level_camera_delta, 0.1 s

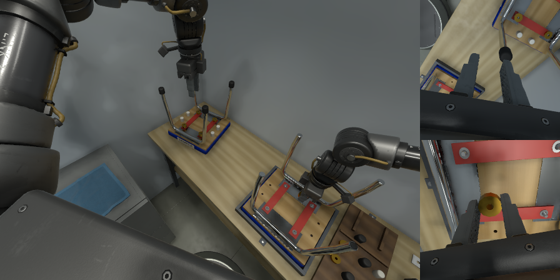R 355 620 252, 0 100 0, -61 0 -79, 28. L -58 343 524, 1 100 0, 34 0 94, 29. Base. Camera 753, 0 76 65, 100 0 0

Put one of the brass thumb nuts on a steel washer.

R486497547500532500494 L500500500 B500500500
